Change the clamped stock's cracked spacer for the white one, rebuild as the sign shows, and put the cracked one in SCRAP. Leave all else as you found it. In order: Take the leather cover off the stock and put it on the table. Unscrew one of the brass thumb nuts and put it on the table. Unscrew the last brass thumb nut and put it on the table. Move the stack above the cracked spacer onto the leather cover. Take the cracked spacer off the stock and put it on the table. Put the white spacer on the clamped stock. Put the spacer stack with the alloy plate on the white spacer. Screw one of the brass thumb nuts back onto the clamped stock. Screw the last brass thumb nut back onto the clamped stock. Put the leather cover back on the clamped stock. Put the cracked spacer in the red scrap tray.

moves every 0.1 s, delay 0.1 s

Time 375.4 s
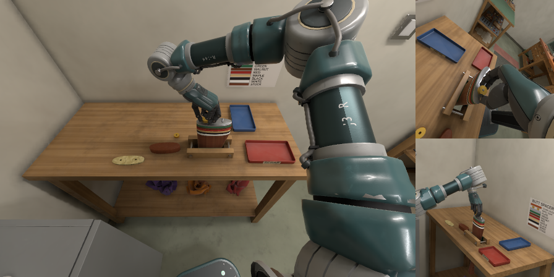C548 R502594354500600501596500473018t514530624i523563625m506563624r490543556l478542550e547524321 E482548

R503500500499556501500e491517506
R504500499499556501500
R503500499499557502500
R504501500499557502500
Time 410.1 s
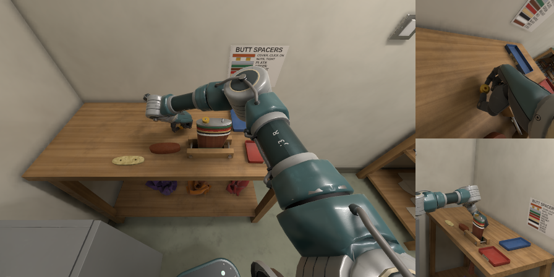C548 R473634381498600503569499572011t517528606i518565608m506544568r490541560l478540555e527553325 E482548

R496500500492486490500
R496500499493486489500
R497500499493487488500
R497500499494487488500
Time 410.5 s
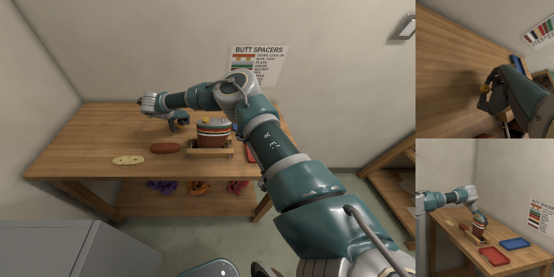C548 R471634381514599492554499584011t518528606i518565608m506544568r490541560l478540555e520555323 E482548

R496500499494486488500
R496500499495486488500
R497500499496487487500e475521489
R497500499497487487500e478527490
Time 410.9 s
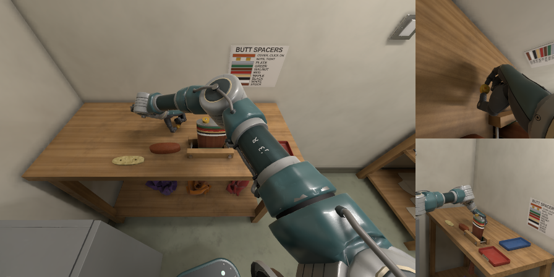C548 R470634382534593488536499593011t518528606i518565608m506544568r490541560l478540555e513558321 E482548

R498502498496487487500e478528489
R498502498497487487500e477525488
R497501498498487487500e476525487
R497501498499486487500
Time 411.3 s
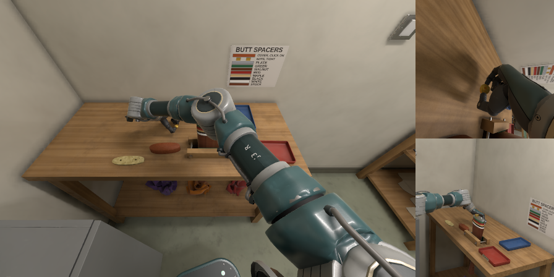C548 R468634382553584492517499599011t518528606i518565608m506544568r490541560l478540555e508566319 E482548

R498502498500486486500e478522487
R497501498501487486500e479524485
R497503497500487487500e482524486
R497502498501486487500e485521487
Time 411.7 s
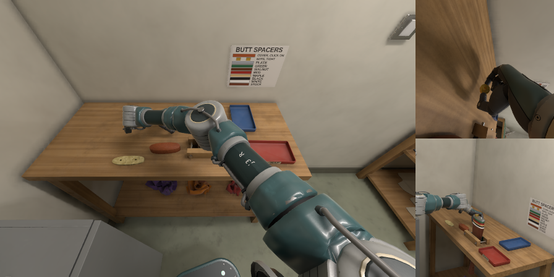C548 R467634383568573501499499600011t518528606i518565608m506544568r490541560l478540555e505570317 E482548

R498502498502487487500
R499502497502489489500
R499501497502491492500
R500500498501495495500
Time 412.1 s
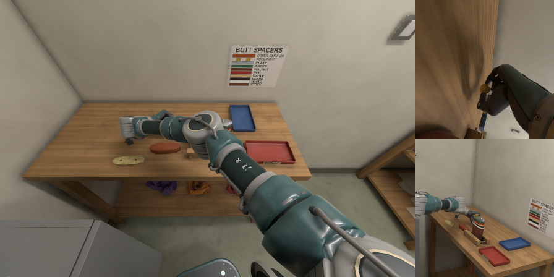C548 R465634383580558517479500598011t518528606i518565608m506544568r490541560l478540555e504575315 E482548

hold
R503499498
hold
hold
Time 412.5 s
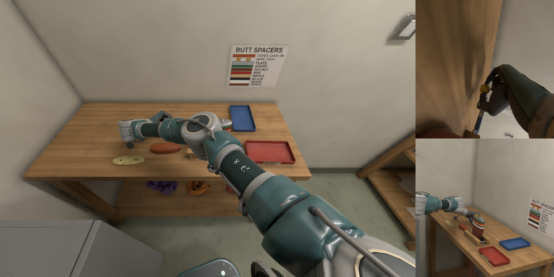C548 R464634383581555520476500597011t518528606i518565608m506544568r490541560l478540555e503576314 E482548

R503502498
R502505497500500500500
R502507497500499499500
R503506497
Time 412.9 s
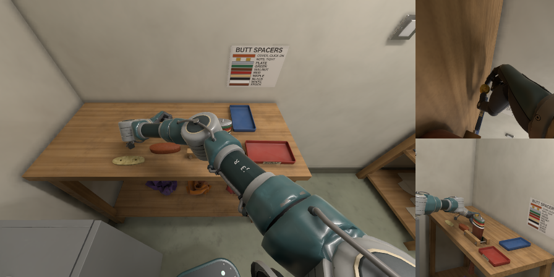C548 R464635383581555520476500597011t518528606i518565608m506544568r490541561l478540555e503576314 E482548

R504503498500500499500
hold
hold
R502500497
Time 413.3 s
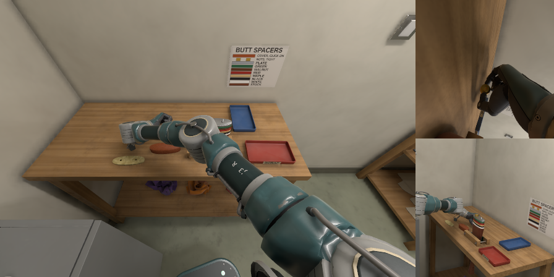C548 R464637384582554520476500597011t517528606i518564608m506544568r490541560l478540555e502577313 E482548

R501500497t500500501i501498499
Rt500500501i500499500
R503500497t500499500i500501500
Rt500499499i500502500
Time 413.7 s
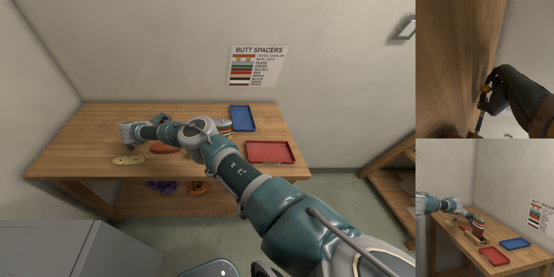C548 R464637383582554520476500597011t517528607i518564608m506544568r490541560l478540555e501578313 E482548

Rt500498500i500502500
Rt500497500i500503500
Rt499494500i499506500m500500501r500500501l500500501
Ri499506500m500499504r500500502l500499502
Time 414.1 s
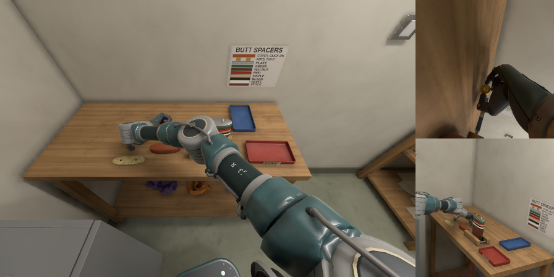C548 R464637383582554520476500597015t517526607i518567608m506544568r490541560l478540555e501578313 E482548

Rm500499505r500499503l501499503
Rt500499500r500499503l501499503
Rm500500503r500499503l500500502
Rl500500502
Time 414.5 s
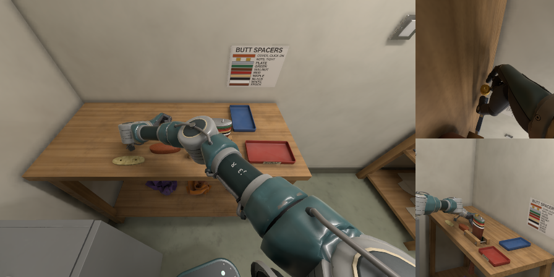C548 R464637383582554520476500597022t516521606i517573608m506543573r490540565l479539559e501578313 E482548

hold
Rr500500501
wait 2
R505494498
R507490498
R512492500
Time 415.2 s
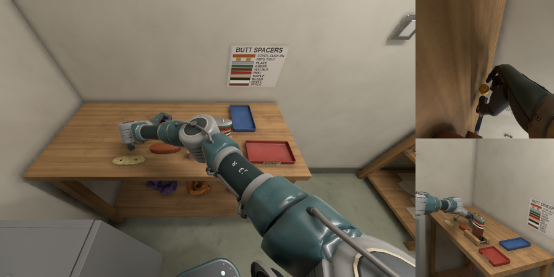C548 R465635383582554520476500597022t516521606i517573608m506543574r490540566l479539560e503576314 E482548

R514498501
R511500501
hold
hold
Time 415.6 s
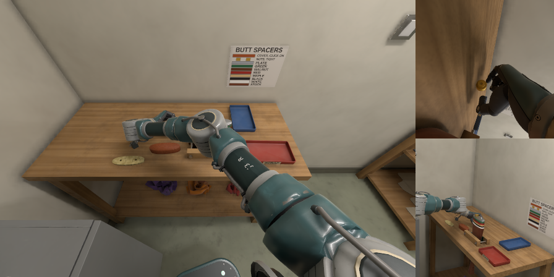C548 R468635384582554520476500597022t516521606i517573608m506543574r490540566l479539560e506575316 E482548

Rt500503500i500497500
Rt501505500i501495500
Ri501495500
Ri501495500
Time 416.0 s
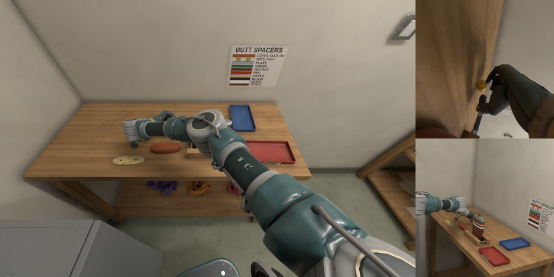C548 R468635384582554520476500597016t517525606i517569608m506543574r490540566l479539560e506575316 E482548

Ri500495500
Rt500501500i500495500
Rt500502500i500495500
Rt500504500i501495500
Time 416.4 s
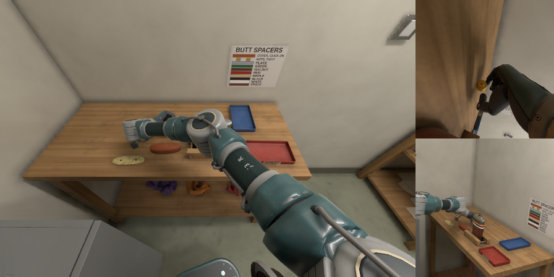C548 R468635384582554520476500597012t517527606i518564608m506543574r490540566l479539560e506575316 E482548

Rt500504500i500495500
Rt500504500i500495500
Rt500503500i500495500
Rt500503500i501495500
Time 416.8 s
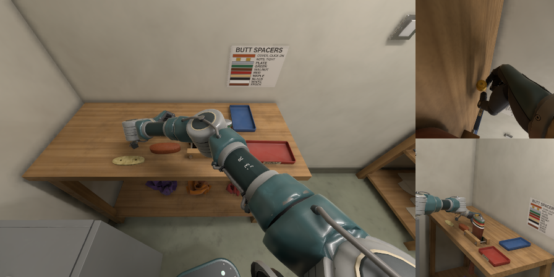C548 R468635384582554520476500597004t517531606i518558608m506543574r490540566l479539560e506575316 E482548

Rt500504500i501494499
Rt500504500
Rt500504500
Rt500504500
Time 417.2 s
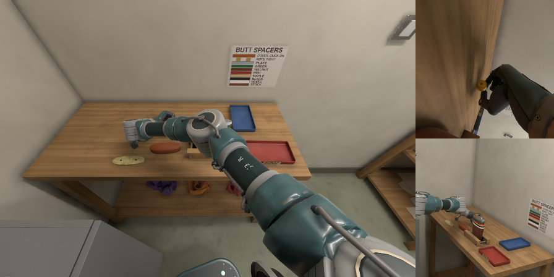C548 R468635384582554520476500597000t517536607i519552608m506543574r490540566l479539560e506575316 E482548

hold
R501500497t500504500
R498500496t500505500
R497500496t500500499
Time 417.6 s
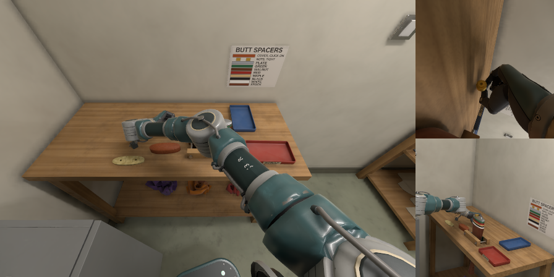C548 R467635384582554520476500597000t517539607i519552608m506543574r490540566l479539560e506575316 E482548

R497500497t501502498i501496499m500500499r500500499l500500499
R498500497t501504497i501494497m500500497r500500497l500500497
R498500496l501500497
Rm500500497r500500497
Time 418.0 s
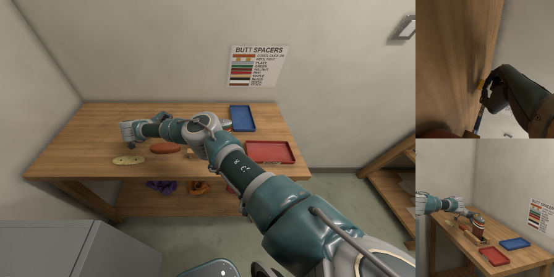C548 R465635383582554520476500597000t517540606i520550607m506543572r490540564l479539557e503576314 E482548

R502500497m500500497r500500497l501501498
Rm500500497l500500498
Rm500500497r500500497l500500498
R502499498500500501500m500500497r500500497l500500498
R501496498499501505500t500503499i500498499m500500497l500501498
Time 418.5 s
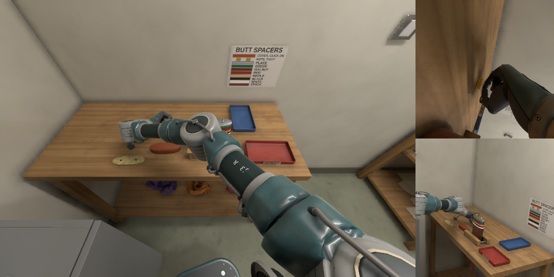C548 R464635383581554520476500597000t517540606i519550607m507544567r491540560l479540554e502576314 E482548

R501492498498502509500m500501498r499501499
R501489498497503514500t500502499i500499499m500501500r499502500l500501500
R500488497497504517500m500500501l500500501e510496506
R500488498497504519500m500500502r500501501
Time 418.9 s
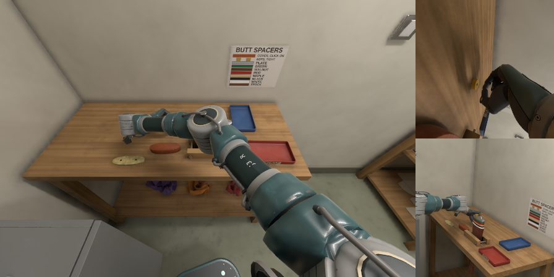C548 R463632383571569515480500598000t517540606i519551608m507544566r490541559l478541553e509572318 E482548

R500490498496504519500r500500501
R500491498497504519500r500500501l501500501
R500492498497505519500t501501499m500500501
R500492499497504519500
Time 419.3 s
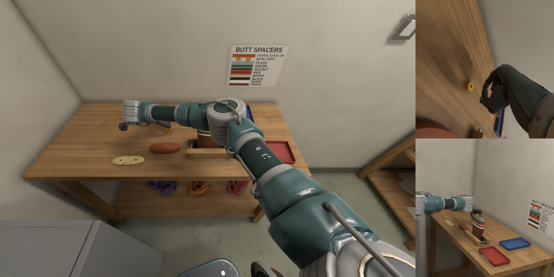C548 R461629382552585509485499599000t517540606i519551608m507544567r490541560l479540554e517570322 E482548

R500492499497504519500
R501493498498504519500
R501494498498504518500
R501494498499504518500
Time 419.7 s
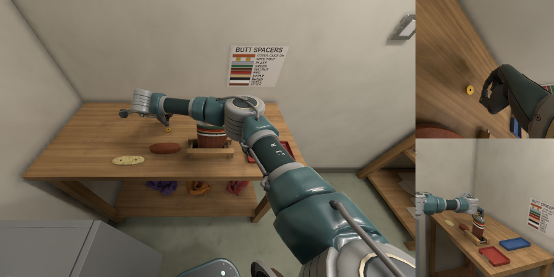C548 R460626382527596503491500600000t517539606i519551607m507544568r490541560l479541555e528569325 E482548

R500494498499504518500
R501495498499504516500
R501496499499503513500
R501498499
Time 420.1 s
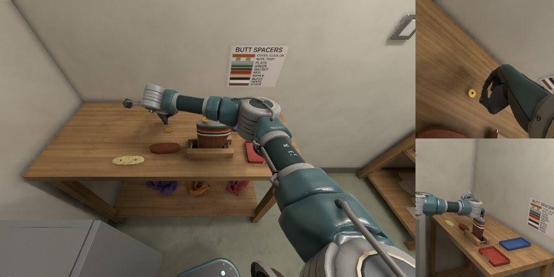C548 R458624382504600500497500600000t517539606i519551607m507544568r490541560l479541555e537571326 E482548

Rt500502499
R501500498500500501500
hold
R502500499500500500500
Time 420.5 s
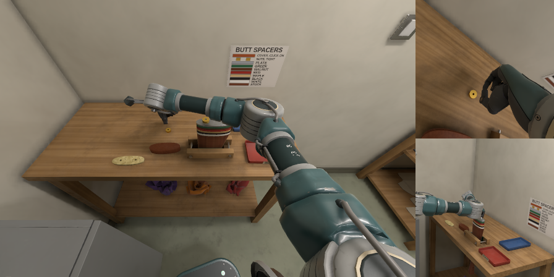C548 R458624382499600500498500600000t517539606i519551607m507544568r490541560l479541555e540572326 E482548

hold
hold
Rt501498503i499504506m500499504
Rt500485513i498520516m499499520r500500501
Rt499466519i499538519m497523548r500500502l500500501
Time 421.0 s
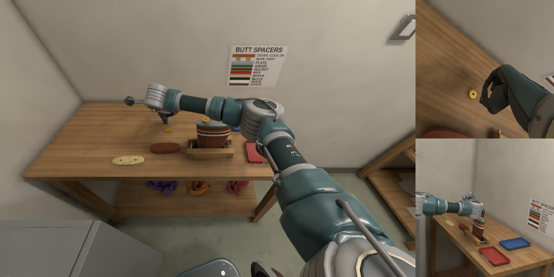C548 R458624382500600500498500600000t518538608i519553611m507543570r490541560l479541555e539572326 E482548

Rt498456514i504542511m497549552r500501503l500500502
Rt498464504i505534500m498555535r500501503l500500503
Rt499481498i505518496m502537510r500500502l500500502
Rt499491498i503509498m503520500r500500502l500500502
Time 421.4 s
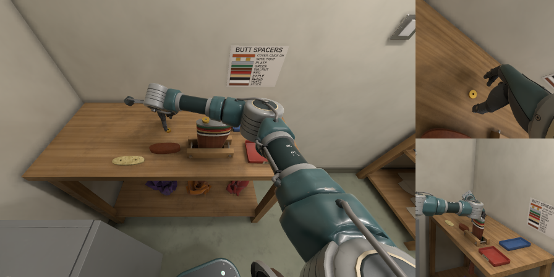C548 R458624382500600500498500600080t516496625i521597626m503584625r490542563l479540557e539572326 E482548

Ri502503499m502511499r500499501l500499501
Ri501500501r500499501
Ri500500501r500499501l500499501
R501500498e490491501
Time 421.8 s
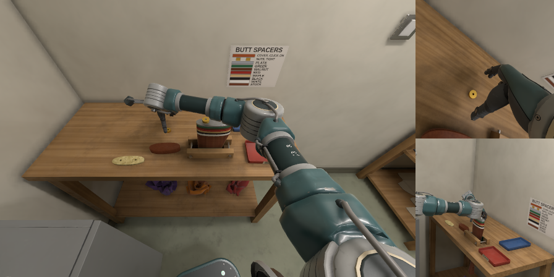C548 R458624382500600500498500600096t515487623i524606624m506605625r490541565l478540559e539572326 E482548

R501501498m500501500r500499501e490482502
Ri500501500e490474502
R501500498l501500500e488473501
Re486475500
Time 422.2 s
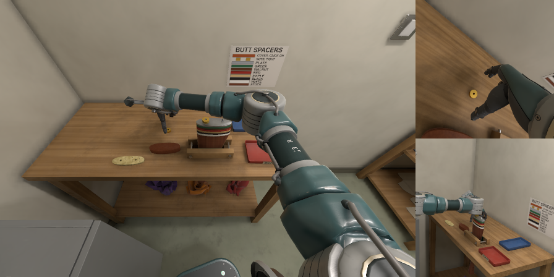C548 R458624382500600500498500600096t515487623i524606624m506606625r490540566l478539559e539565327 E482548

hold
R501501498499499500500
hold
hold
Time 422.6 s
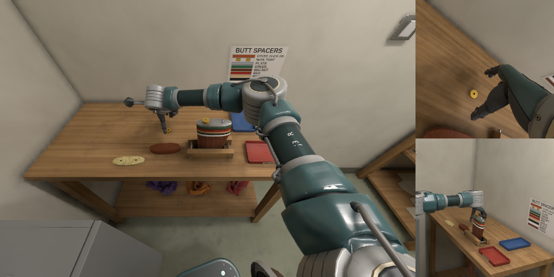C548 R458625381500600500498500600096t515487623i524606624m506606625r490540566l479539559e538558327 E482548

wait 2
Rt500509502i500496501m500495500
Rt500515502i500490501m500490500
Rt500516501i500488501m500488500
Rt500511500i500488500m500488500
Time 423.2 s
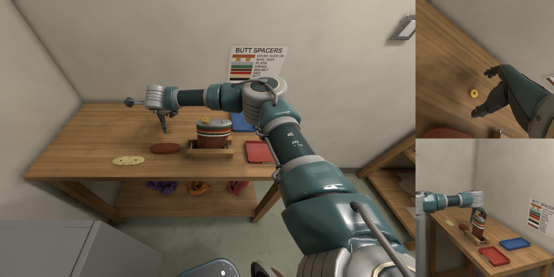C548 R458625381500600499498501600091t515495625i523601625m506602625r490540566l479539559e538558327 E482548

Rt500509500i500489500m500488500
Rt500512500i500489500m500488500
Rt500513500i500488500m500488500
Rt500511500i500488500m500488500
